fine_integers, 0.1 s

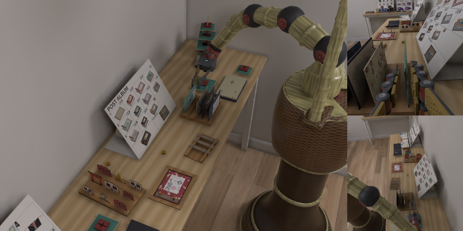R 645 47 101, -23 94 -25, 97 24 -1, 18. Base. Camera -338 1459 1447, 46 -57 -67, -79 -62 -1
64473,4651,10104,-11975,-15108,-9143,1766,0,0,0

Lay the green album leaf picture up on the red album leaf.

64129,5851,8510,-12000,-15113,-9156,1766,-1,1,3
